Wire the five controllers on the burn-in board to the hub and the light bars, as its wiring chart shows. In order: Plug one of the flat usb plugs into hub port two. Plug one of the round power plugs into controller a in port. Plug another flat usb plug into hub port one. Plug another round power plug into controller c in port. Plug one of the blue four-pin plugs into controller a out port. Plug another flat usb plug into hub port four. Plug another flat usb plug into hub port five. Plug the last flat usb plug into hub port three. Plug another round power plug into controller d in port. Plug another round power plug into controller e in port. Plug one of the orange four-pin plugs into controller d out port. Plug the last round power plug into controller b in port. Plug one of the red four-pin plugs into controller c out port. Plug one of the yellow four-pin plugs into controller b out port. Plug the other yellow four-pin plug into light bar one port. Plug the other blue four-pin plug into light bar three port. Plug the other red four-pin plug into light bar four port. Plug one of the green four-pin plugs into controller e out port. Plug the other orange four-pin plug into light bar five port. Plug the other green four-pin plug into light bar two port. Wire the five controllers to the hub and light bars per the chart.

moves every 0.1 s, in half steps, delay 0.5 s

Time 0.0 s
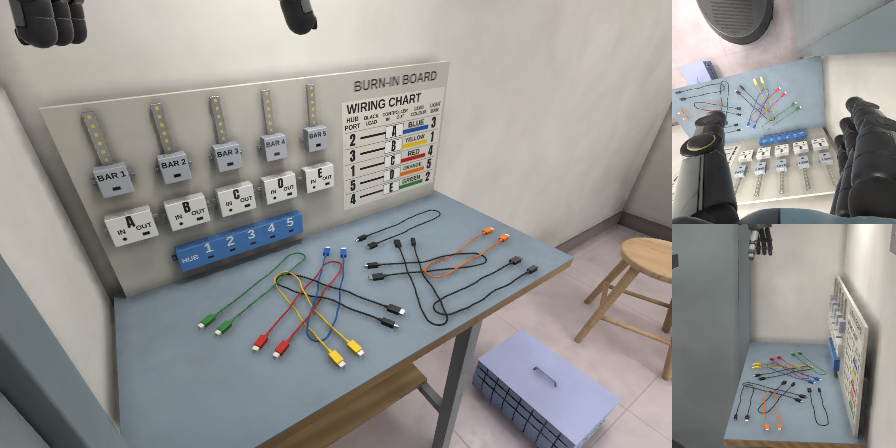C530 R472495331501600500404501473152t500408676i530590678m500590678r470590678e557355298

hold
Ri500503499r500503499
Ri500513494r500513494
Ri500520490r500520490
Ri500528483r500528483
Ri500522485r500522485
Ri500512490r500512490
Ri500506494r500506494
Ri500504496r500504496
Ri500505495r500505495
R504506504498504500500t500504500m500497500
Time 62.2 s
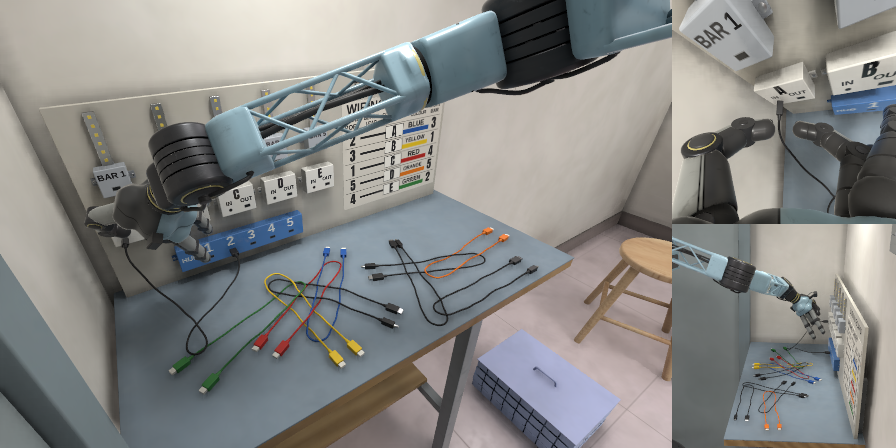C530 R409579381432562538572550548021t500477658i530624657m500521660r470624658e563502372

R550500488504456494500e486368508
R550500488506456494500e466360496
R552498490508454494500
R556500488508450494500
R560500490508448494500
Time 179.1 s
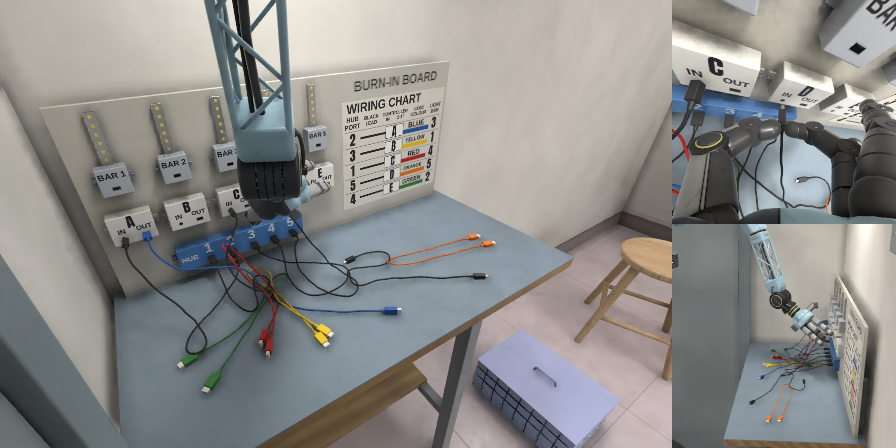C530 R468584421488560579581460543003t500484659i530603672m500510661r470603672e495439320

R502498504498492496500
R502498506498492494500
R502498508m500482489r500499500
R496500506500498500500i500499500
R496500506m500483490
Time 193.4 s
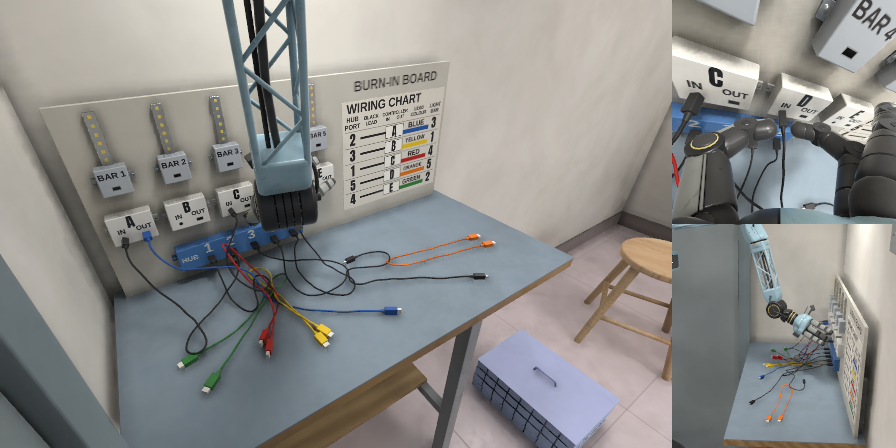C530 R467584424479544587584462539016t500479658i530620661m500519660r470621660e496447324

R552512480494464502500r500503497
R552520486492460502500r500506494
R552526488492458502500i500503497r500507494e552506568
R556528488492456502500e546520562
R558530488492456502500r500503497e530534546
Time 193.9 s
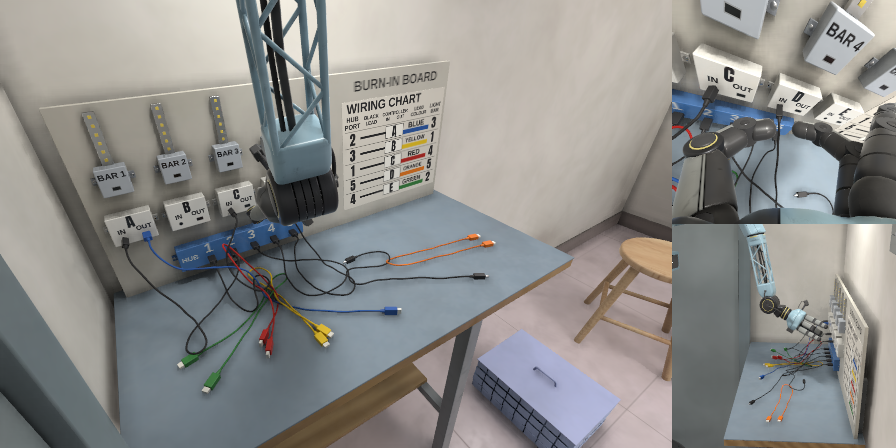C530 R471579417471545584580463548019t500478658i530621660m500520660r470619662e498438324

R562532488490452500500r500503497e512548528
R568538486488448498500i500503497e504566520
R572538488488444498500e520572536
R572540492490442498500r500505496e544570556
R574542500490440496500i500503497e556572562
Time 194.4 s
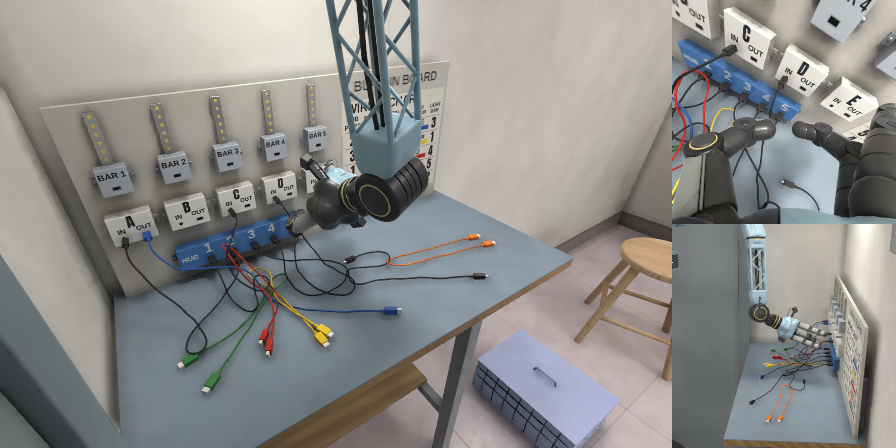C530 R484585413443550566558467575019t500478658i530621660m500520660r470623659e509438339

R566546512490438494500r500503497e556582556
R554548526490438494500i500503497
R542548538490442492500i500503497
R532544546492450492500i500503497
R522536544496458494500i500503497
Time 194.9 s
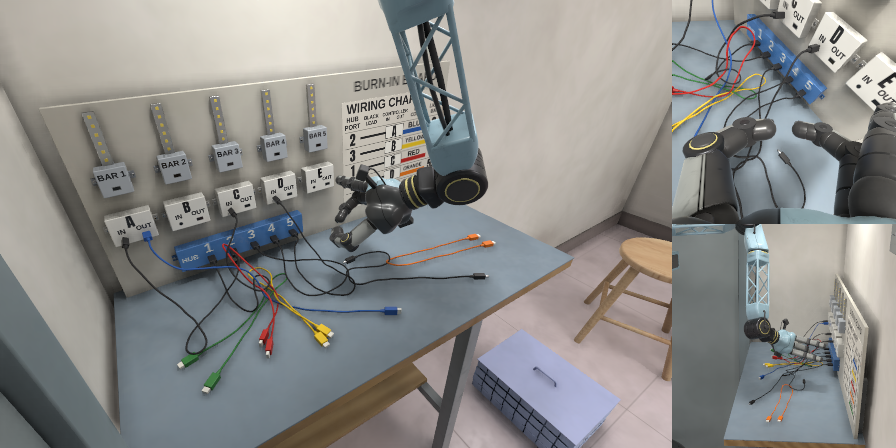C530 R501595410422556528515474595019t500478658i530620661m500520660r470623658e514454348

R518530538498466494500
R512522528498476496500
R506512516500488498500
R502504506500496498500i500506495
hold
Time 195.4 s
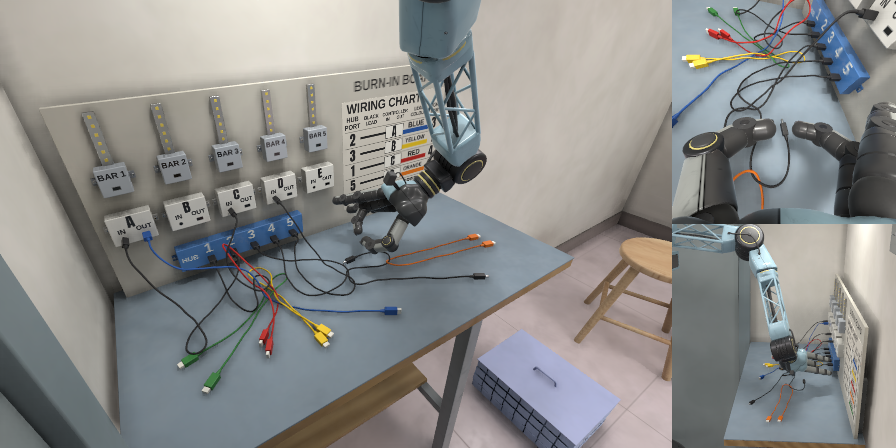C530 R513607417423561481464482592019t500478658i530617664m500520660r470625657e529476360

hold
R492508498502498502500i500505496
R484518494502496502500i500505496
R478530492500494500500i500505496e498534492
R476534494500492500500i500504496
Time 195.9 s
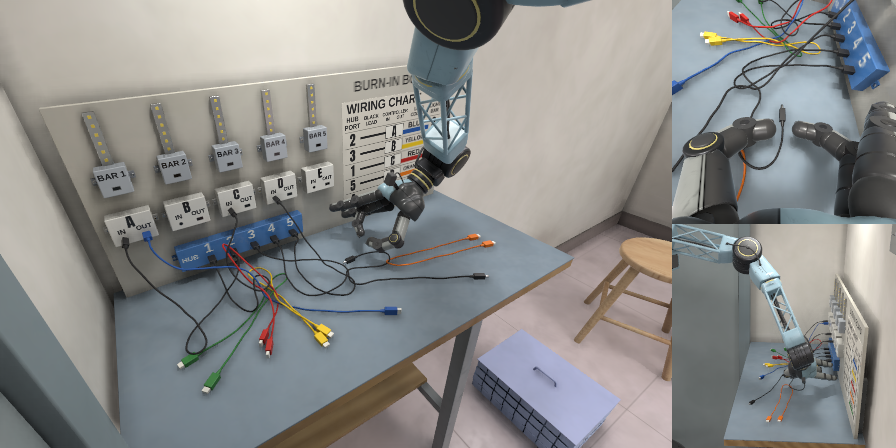C530 R515611422429563468449485585019t500478658i530616664m500520660r470625657e537488364

R480532494500494500500
R486524496500498500500
R494518496
R496514498
R498510500
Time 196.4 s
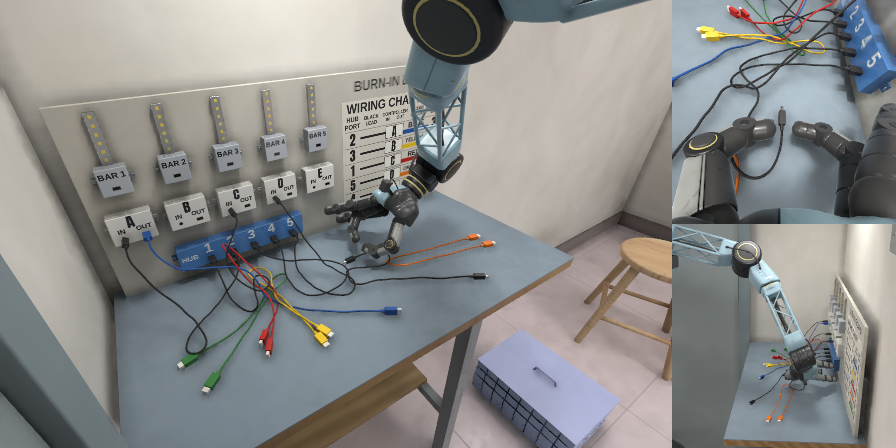C530 R511616421430563466446485583019t500478658i530622659m500520660r470625657e537491363

R500506500
hold
hold
hold
R500504500
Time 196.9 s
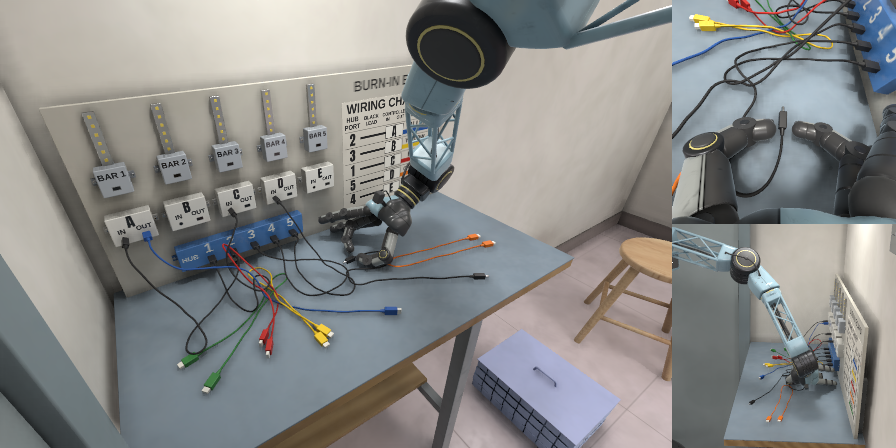C530 R508621420431563464444485582019t500478658i530624657m500520660r470625657e539498362

Rt500499500
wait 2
Rt500503501m500496500
Rt500505501m500495500
Rm500495500
Rt500504500m500495500
Rt500504500m500495500
Rt500504500m500495500
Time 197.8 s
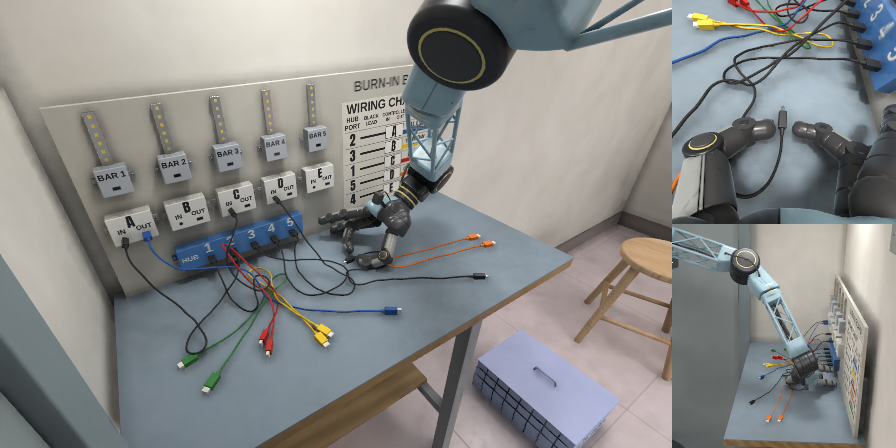C530 R508622420431563465444485582019t500478657i530624657m500520660r470625657e539499362

Rt500504500m500495500
Rt500502498i500500501m500494497r500499501
R500502500i500497503r500497503
R500498500t500504497i500495504m500493496r500495504
R502490502t500504498i500497503m500494497r500495504
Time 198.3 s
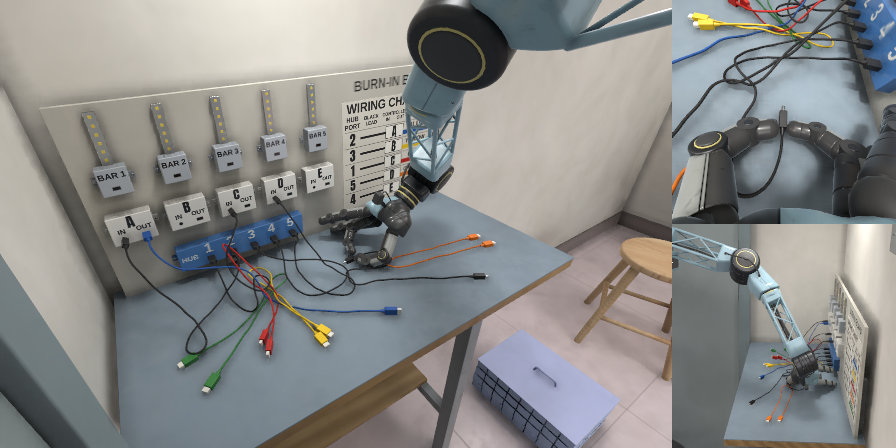C530 R509622420431563465444485582007t500483658i530624657m500513660r470625657e539499362

R504480502
R504472502500504500500t500504498i500502498m500494497r500496503
R504468500500510500500t500505498i500499500m500493497r500495504
R506462496500522500500t500505497i500498501m500492496r500493505
R506454494500536500500t500506497i500499500r500493505
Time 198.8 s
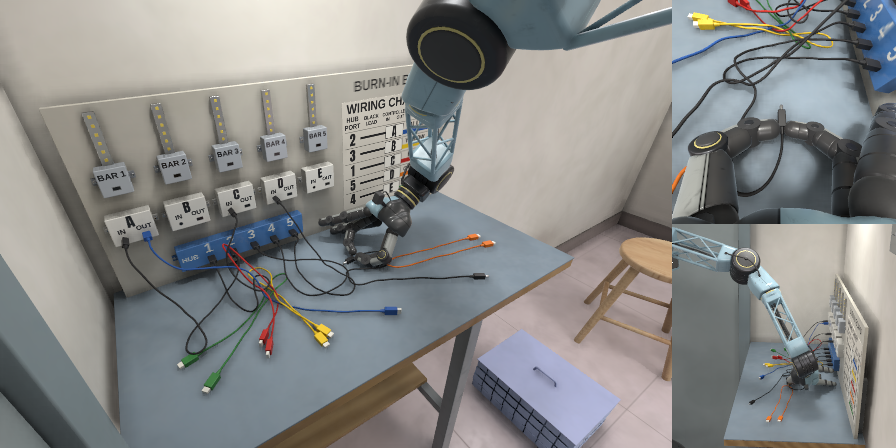C530 R509622420431563465444485582004t500483658i530621660m500511660r470623659e539498362

R506450490500548500500m500490495r500494504
R508448486500554500500t500507496m500490494e454408480
R506446484498556500500m500489494r500499501
R504444484498558500500t500508496m500488493
R502444486498560500500i500506495m500487493e464402468
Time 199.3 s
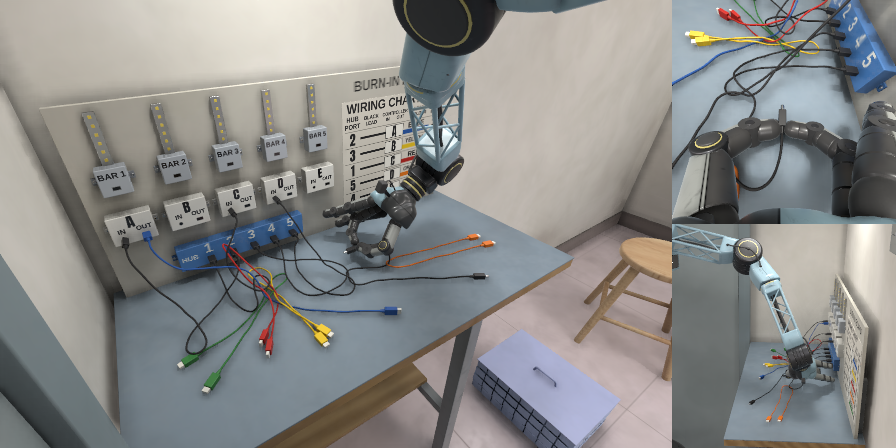C530 R510613420427563474455484588004t500484658i530613667m500510660r470614665e535489362

R498448490498560498500t500509495m500487492r500501499e460412460
R488450498496558498500m500486492e462418456
R474454512496558500500t500510494m500485491
R464458522494558500500r500499500
R454460532492558502500t500511494m500484490r500499501e466434448
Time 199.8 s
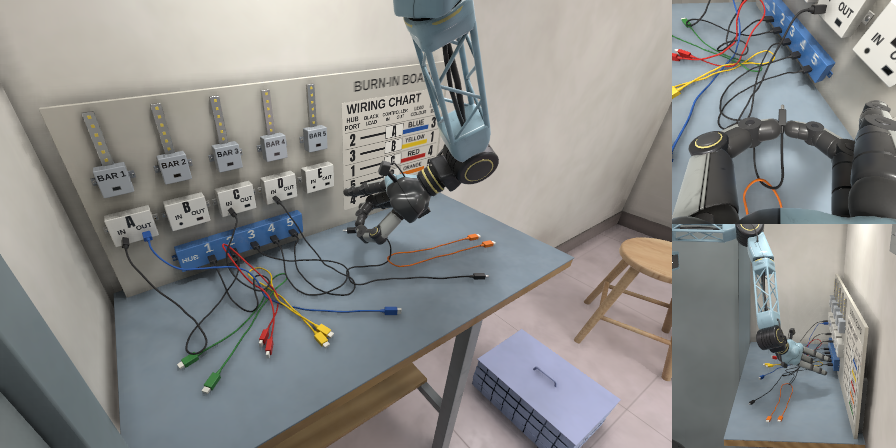C530 R512599418423563514506485599003t500484658i530610669m500510660r470610668e524463357

R450462536492556502500e464446444
R450466536492554502500t500512493i500505496m500482489r500499501e464456444
R452472536494550504500
R456486536496540504500t500512492m500481487r500498501
R464504534498528502500
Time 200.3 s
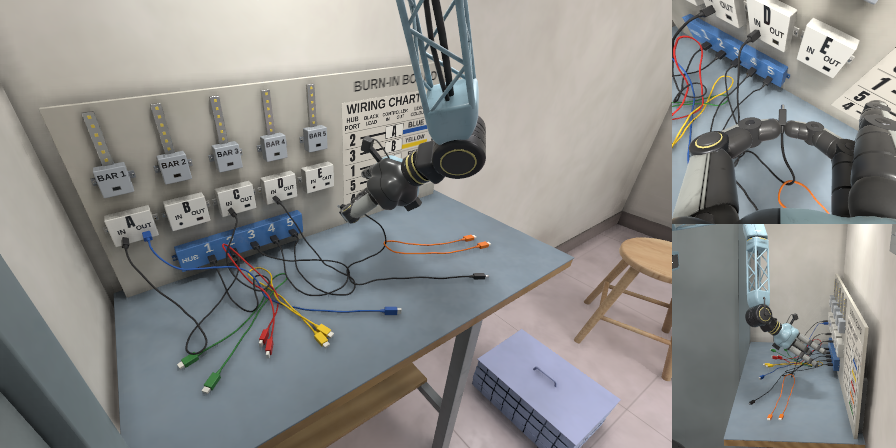C530 R507586420441564549556489582003t500484658i530610669m500510661r470610668e515441346

R472518532500514500500t500513491i500504497m500479486r500498501
R478522528500506500500
R486516524t500514491m500478485r500498501
R492512516e492522498
Rt500515490i500502498m500477484r500497502e492512494
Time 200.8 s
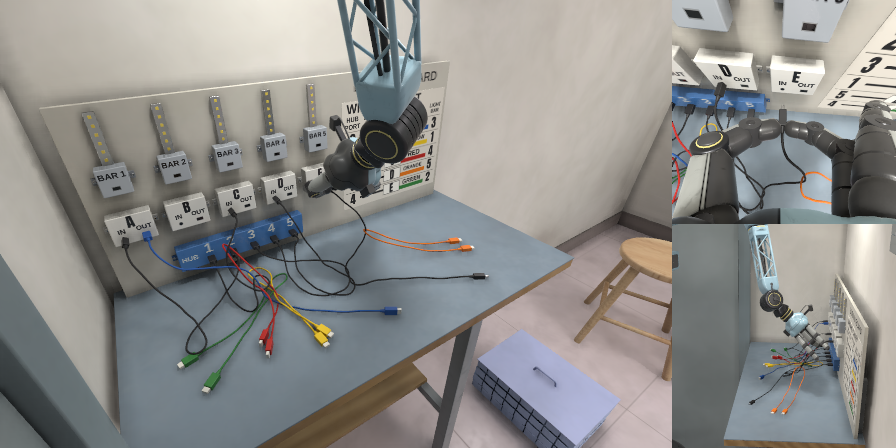C530 R497580429462566565585496553003t500484659i530610669m500511661r470609669e508431334

R496500502t500513492i500499500m500480487r500493504
Rt500511493i500499501m500483489r500492504
R502500502r500492504
Ri500502498r500494503
hold
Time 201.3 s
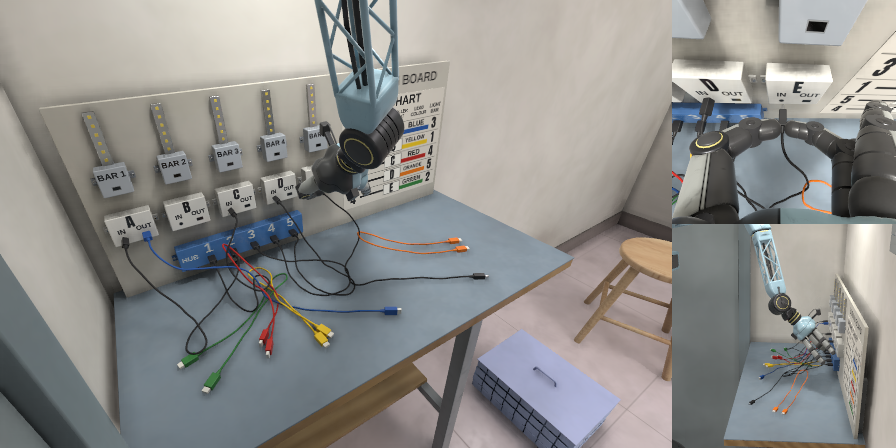C530 R492584435467567567588497547003t500484659i530611668m500511661r470606670e506437334

hold
R502500500502502498500
hold
R498500500t500512492m500481488
R498500506t500511493m500483489r500499500
